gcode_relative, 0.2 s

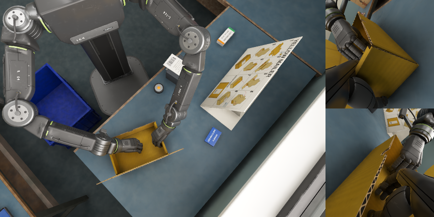R 569 -54 18, 25 1 -97, 10 99 4, 28, tips 13 19 104, 18 60 105, 3 60 105, -10 60 102, -23 61 92. L 586 75 16, 34 1 -94, -6 100 -1, 5, tips 10 -30 103, 17 -47 103, 4 -48 104, -10 -50 102, -23 -50 92. Base. Camera 704 27 1045, -24 11 -96, 41 91 1

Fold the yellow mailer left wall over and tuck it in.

T1 G91 G1 X0.0 Y0.0 Z0.0 A0.0 B0.0 C0.0 S28.6
T2 G91 G1 X0.0 Y0.0 Z-0.6 A0.0 B0.0 C0.0 S0.4
T2 M100 (thumb) -0.2 2.3 1.5
T2 M100 (index) 0.1 -1.0 0.6
